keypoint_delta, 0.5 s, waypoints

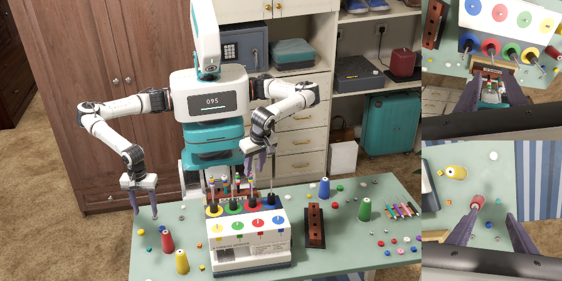R -339 1039 1168, 0 100 -1, -99 0 16, 61. L 75 907 1203, -13 96 24, -89 -1 -46, 42. Base. Camera 1270, -5 54 84, 100 9 0

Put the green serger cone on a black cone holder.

R500499500506500501497500501 L598518527490504471518504501
